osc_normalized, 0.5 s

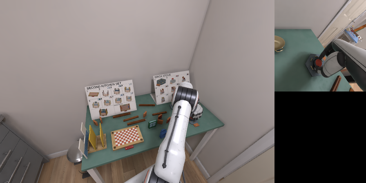R 356 -605 33, -3 -1 -100, -94 -34 3, 17, tips 21 40 176, 22 93 178, 10 64 89, -14 61 79, -31 59 72. Base. Camera 19 114 797, 71 -36 -61, -45 -89 0

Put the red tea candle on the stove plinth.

[-0.002, -0.003, -0.024, 0.000, 0.000, 0.000, 0.79, -0.009, -0.050, 0.011, -0.007, 0.051, 0.012, 0.000, 0.000, 0.000, 0.000, 0.000, 0.000, 0.000, 0.000, 0.000, 0.000, 0.000, 0.000]
